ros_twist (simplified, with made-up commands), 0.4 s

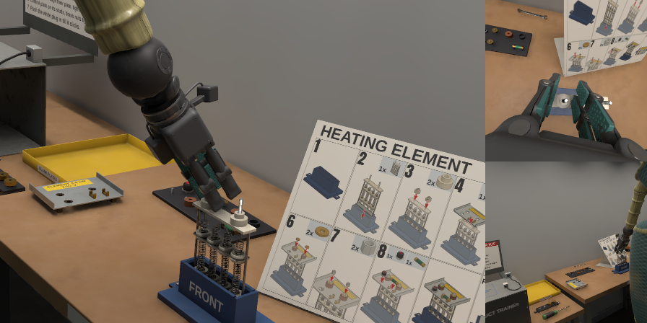R 727 -281 196, 57 -1 -82, -1 -100 0, 32. Camera 169 -1254 646, 49 80 -34, 86 -50 9

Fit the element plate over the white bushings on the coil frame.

twist: {linear: {x: 0.000, y: 0.041, z: 0.111}, angular: {x: -0.02, y: 0.02, z: 0.13}}
gripper: {position: 0.029}
